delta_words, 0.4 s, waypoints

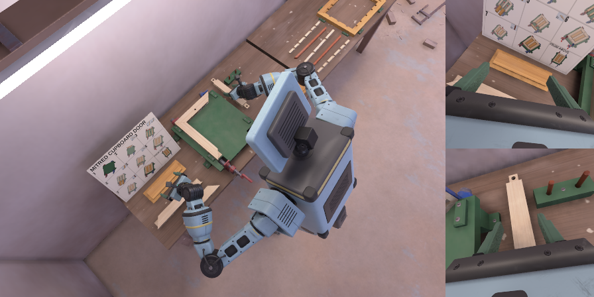R -7 1496 970, -54 68 50, 68 0 73, 66. L -305 1356 347, -66 67 35, 47 -1 88, 110. Base. Camera 2360, -3 93 37, 100 3 0

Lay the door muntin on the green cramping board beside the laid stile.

R down 24 tipaway 0 L right 0 B500500500
